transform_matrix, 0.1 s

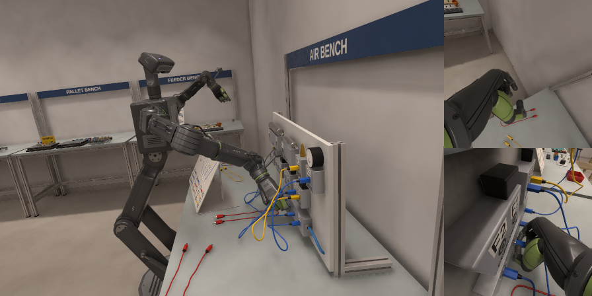R 542 -449 65, 51 3 -86, -4 -100 -5, 1, tips 16 35 106, 18 58 109, 7 45 63, -10 43 56, -22 42 51. L 407 441 412, 56 -40 -73, -21 -92 34, 14, tips 17 -27 106, 18 -67 108, 6 -43 74, -9 -41 66, -22 -39 60. Base. Camera 331 -1334 554, -1 97 -25, 99 -2 -11
right matrix: 0.860 -0.035 0.510 0.542 -0.057 -0.998 0.028 -0.449 0.508 -0.053 -0.860 0.065; gripper: 0.001; thumb: 0.016 0.035 0.106; index: 0.018 0.058 0.109; middle: 0.007 0.045 0.063; ring: -0.010 0.043 0.056; little: -0.022 0.042 0.051
left matrix: 0.801 -0.206 0.563 0.407 0.042 -0.918 -0.395 0.441 0.598 0.340 -0.726 0.412; gripper: 0.014; thumb: 0.017 -0.027 0.106; index: 0.018 -0.067 0.108; middle: 0.006 -0.043 0.074; ring: -0.009 -0.041 0.066; little: -0.022 -0.039 0.060
base: 0.000 0.000 0.000

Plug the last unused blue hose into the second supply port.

right matrix: 0.856 -0.028 0.516 0.551 -0.052 -0.998 0.032 -0.447 0.514 -0.054 -0.856 0.070; gripper: 0.000; thumb: 0.021 0.056 0.093; index: 0.023 0.036 0.093; ring: -0.011 0.043 0.056
left matrix: 0.801 -0.205 0.563 0.406 0.043 -0.917 -0.396 0.442 0.598 0.341 -0.726 0.412; gripper: 0.013; thumb: 0.018 -0.027 0.107; little: -0.021 -0.039 0.060
